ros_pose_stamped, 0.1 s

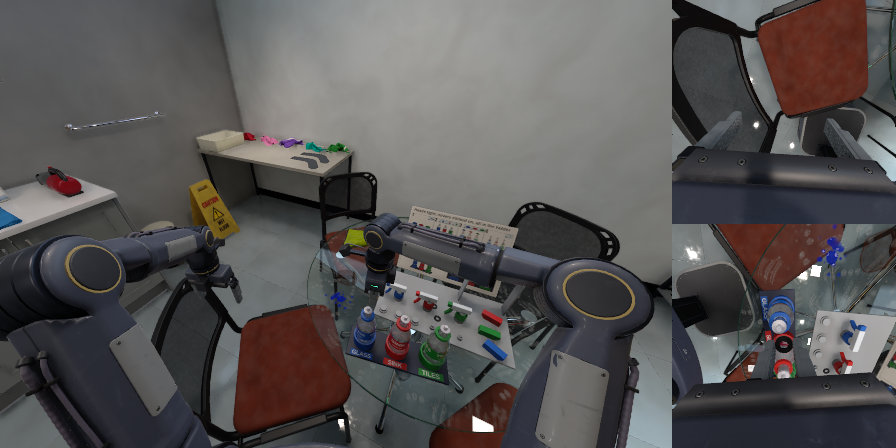R 468 -39 237, 0 0 -100, 99 -13 1, 23. L 445 422 182, 0 0 -100, 0 -100 0, 110. Base. Camera 60 13 759, 81 11 -57, 13 -99 0
right_pose: {position: {x: 0.4677, y: -0.0392, z: 0.2368}, orientation: {x: 0.750, y: 0.661, z: 0.001, w: 0.003}}
right_gripper: {position: 0.0228}
left_pose: {position: {x: 0.4452, y: 0.4219, z: 0.1821}, orientation: {x: 1.000, y: 0.000, z: -0.001, w: 0.001}}
left_gripper: {position: 0.1100}
base: {forward: 0.0000, left: 0.0000, turn_left: 0.000}

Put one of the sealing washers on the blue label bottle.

right_pose: {position: {x: 0.4629, y: -0.0311, z: 0.2279}, orientation: {x: 0.750, y: 0.661, z: 0.001, w: 0.001}}
right_gripper: {position: 0.0170}
left_pose: {position: {x: 0.4453, y: 0.4218, z: 0.1821}, orientation: {x: 1.000, y: 0.000, z: 0.000, w: 0.000}}
